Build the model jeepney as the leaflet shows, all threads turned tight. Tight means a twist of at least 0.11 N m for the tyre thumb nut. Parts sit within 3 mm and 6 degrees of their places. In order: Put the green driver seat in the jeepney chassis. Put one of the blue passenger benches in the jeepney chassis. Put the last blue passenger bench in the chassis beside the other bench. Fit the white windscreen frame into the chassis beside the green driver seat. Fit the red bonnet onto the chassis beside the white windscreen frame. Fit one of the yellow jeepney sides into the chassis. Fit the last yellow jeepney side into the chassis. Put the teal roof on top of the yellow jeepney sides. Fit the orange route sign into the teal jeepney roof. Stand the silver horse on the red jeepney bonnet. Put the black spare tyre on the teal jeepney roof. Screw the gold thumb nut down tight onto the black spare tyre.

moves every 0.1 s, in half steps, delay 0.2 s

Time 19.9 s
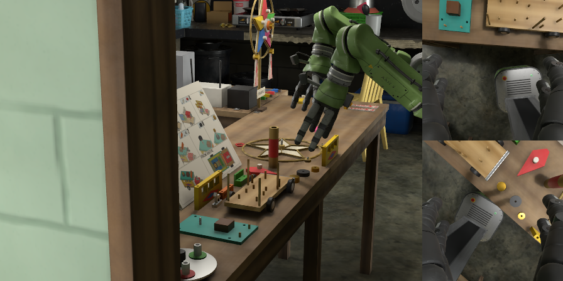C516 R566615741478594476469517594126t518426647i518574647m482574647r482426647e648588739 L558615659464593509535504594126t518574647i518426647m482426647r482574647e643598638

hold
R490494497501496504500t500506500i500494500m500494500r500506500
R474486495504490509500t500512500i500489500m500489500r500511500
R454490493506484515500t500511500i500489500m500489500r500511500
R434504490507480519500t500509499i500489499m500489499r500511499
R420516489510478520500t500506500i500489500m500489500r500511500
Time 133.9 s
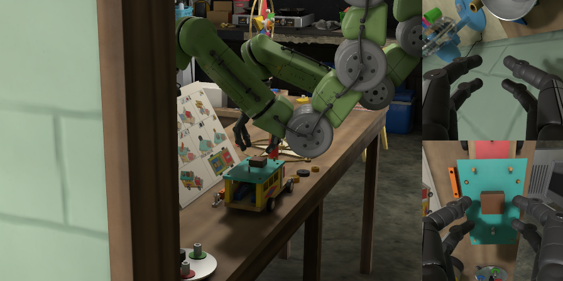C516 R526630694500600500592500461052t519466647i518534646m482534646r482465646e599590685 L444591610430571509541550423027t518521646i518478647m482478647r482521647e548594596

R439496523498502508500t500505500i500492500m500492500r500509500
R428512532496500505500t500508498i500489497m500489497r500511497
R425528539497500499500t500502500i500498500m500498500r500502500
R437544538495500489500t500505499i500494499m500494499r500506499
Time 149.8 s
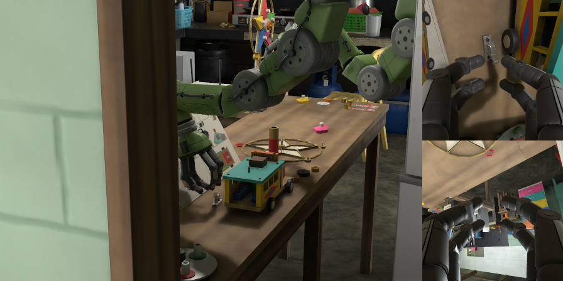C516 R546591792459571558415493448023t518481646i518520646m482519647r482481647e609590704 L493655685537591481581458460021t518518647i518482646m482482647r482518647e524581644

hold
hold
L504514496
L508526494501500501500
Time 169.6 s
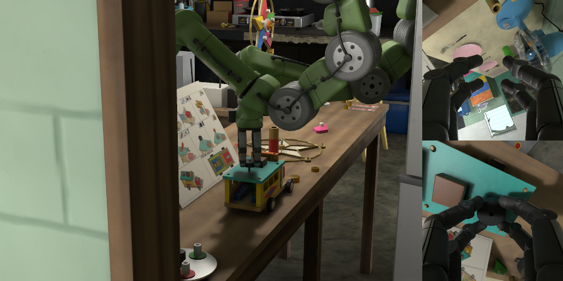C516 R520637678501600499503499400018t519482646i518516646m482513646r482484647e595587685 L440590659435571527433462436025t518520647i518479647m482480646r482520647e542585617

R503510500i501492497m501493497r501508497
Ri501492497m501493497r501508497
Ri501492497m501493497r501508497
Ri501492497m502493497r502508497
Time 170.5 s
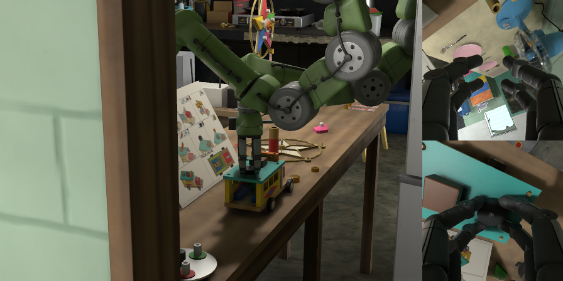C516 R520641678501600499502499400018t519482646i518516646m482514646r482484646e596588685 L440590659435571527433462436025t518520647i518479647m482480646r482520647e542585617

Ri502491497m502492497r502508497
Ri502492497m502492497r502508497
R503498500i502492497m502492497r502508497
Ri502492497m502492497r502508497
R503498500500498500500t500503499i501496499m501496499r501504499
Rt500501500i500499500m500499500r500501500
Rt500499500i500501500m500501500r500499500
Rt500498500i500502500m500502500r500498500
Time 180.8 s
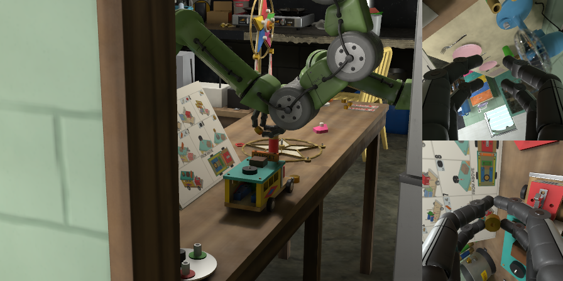C516 R530624719440575527573566481000t519495646i518509646m482518646r482482646e642594681 L440590659435571527433462436025t518520647i518479647m482480646r482520647e542585617

R463502416505454456500
R469506418505456453500
R476508422506458454500
R482514427505460456500
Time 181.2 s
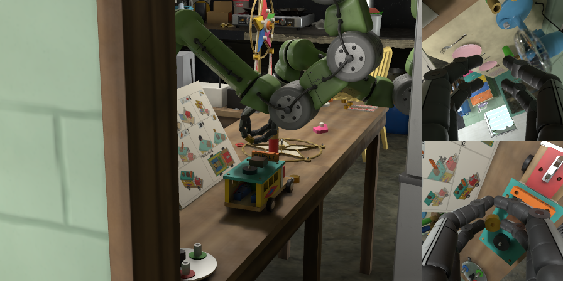C516 R521625700457589513590541512000t519495646i518509646m482518646r482482646e624595687 L440590659435571527433462436025t518520647i518479647m482480646r482520647e542585617

R488520441505466459500
R493522456504472466500
R499524472503478473500
R501524484502482480500
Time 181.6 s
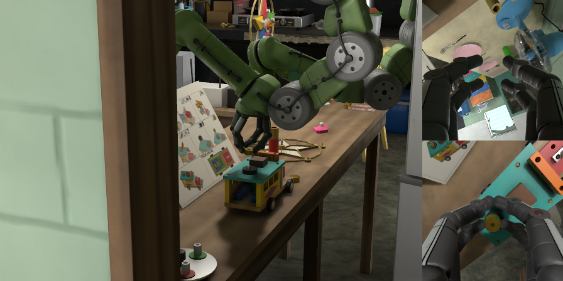C516 R518630685487599510591508541000t519495646i518508646m482518646r482482646e600590686 L440590659435571527433462436025t518520647i518479647m482480646r482520647e542585617

R501514493501490490500
R501502499500498497500
hold
hold
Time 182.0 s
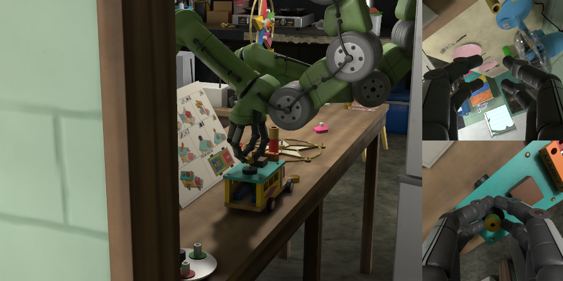C516 R518633683496599510587499549000t519495646i518508646m482518646r482482646e595588685 L440590659435571527433462436025t518520647i518479647m482480646r482520647e543585617

hold
hold
R504500501
hold
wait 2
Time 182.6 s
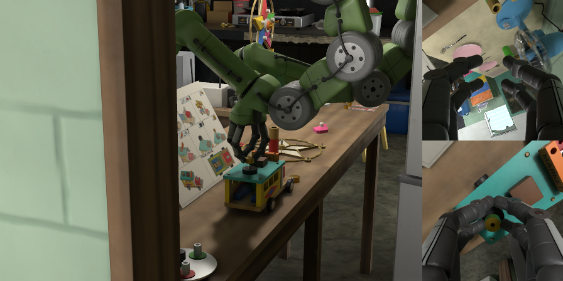C516 R518633683496599510587499549000t519495646i518508646m482518646r482482646e596589685 L440590659435571527433462436025t518520647i518479647m482480646r482520647e542585617

R503502500499500501500
R503504500
R503508503499500501500
R501510501
R503510500
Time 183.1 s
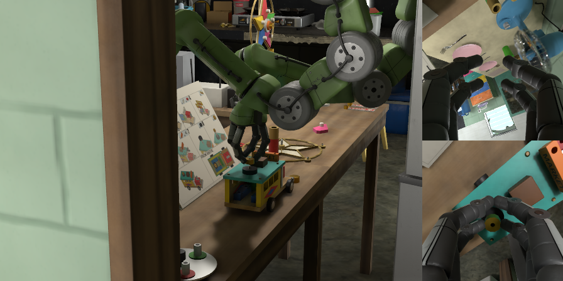C516 R518634683495599509587500549000t519495646i518508646m482518646r482482646e596589685 L440590659435571527433462436025t518520647i518479647m482480646r482520647e542585617

hold
R503502500
hold
hold
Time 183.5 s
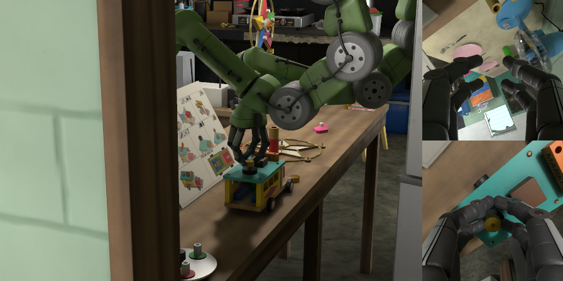C516 R518636683495599509587500549000t519495646i518508646m482518646r482482646e597589685 L440590659435571527433462436025t518520647i518479647m482480646r482520647e542585617

R503490500
R503480500
R503484500
hold
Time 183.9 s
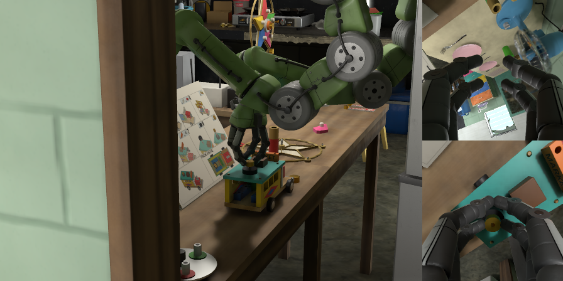C516 R518635683495599509587500549000t519495646i518508646m482518647r482482646e597589685 L440590659435571527433462436025t518520647i518479647m482480646r482520647e542585617

hold
hold
R501502499
R503506497503500500500
R503508497
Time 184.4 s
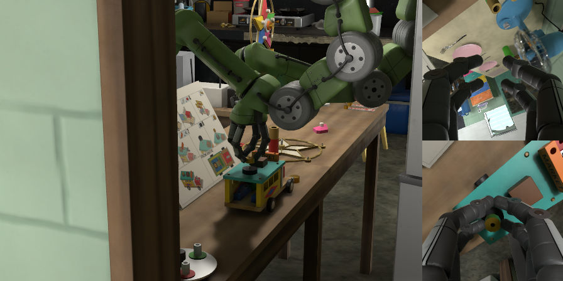C516 R518633683495599509587500549000t519495646i518508646m482518647r482482646e596589685 L440590659435571527433462436025t518520647i518479647m482480646r482520647e542585617

R503510500
R503508500
R503506500
hold
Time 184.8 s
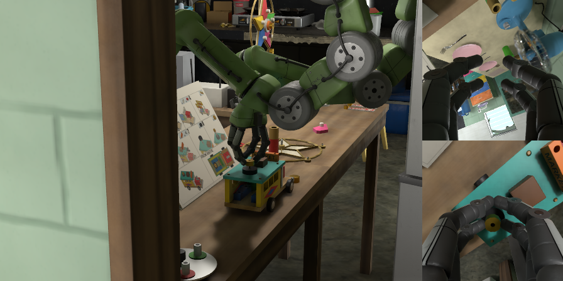C516 R518635682495599510587499549000t519495646i518508646m482518647r482482646e596589685 L440590659435571527433462436025t518520647i518479647m482480646r482520647e542585617

hold
hold
R506498503500524500500
R510498504500550500500
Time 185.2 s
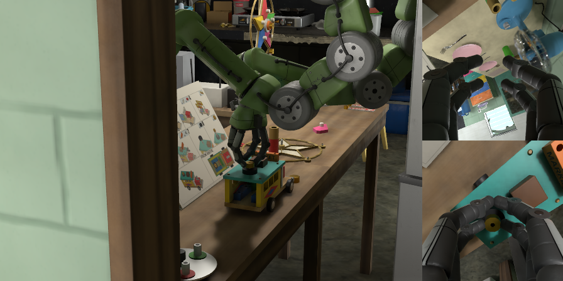C516 R518636682495599510587499549000t519495646i518508646m482518646r482482646e597589685 L440590659435571527433462436025t518520647i518479647m482480646r482520647e542585617

R513498504500578500500
R517498502500602500500
R517500499500612500500
R517500496500612500500
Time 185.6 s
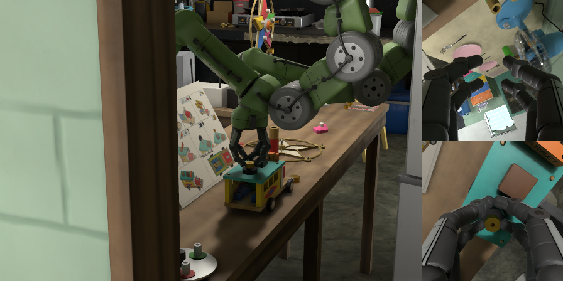C516 R521636683501599511600499494000t519495646i518508646m482518647r482482646e596587685 L440590659435571527433462436025t518520647i518479647m482480646r482520647e542585617

R517498493500612500500
R514498491500614500500
R511498488500614500500
R509500487500612500500
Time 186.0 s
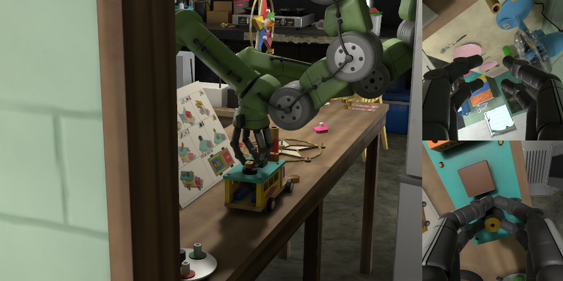C516 R524636682508599507569500428000t519495646i518508646m482518647r482482646e595583685 L440590659435571527433462436025t518520647i518479647m482480646r482520647e542585617

R505500486500612500500e497488503
R502500486500614500500
R499498486500614500500
R496498486500612500500
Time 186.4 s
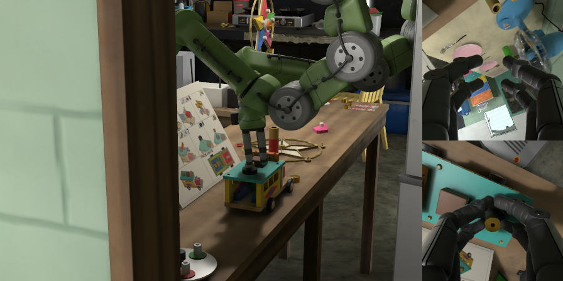C516 R525636678511599499490500400000t519495646i518508646m482518647r482482646e594579685 L440590659435571527433462436025t518520647i518479647m482480646r482520647e542585617

R494500489500612500500
R491498492499612501500
R490498493499612501500
R487500496500612500500
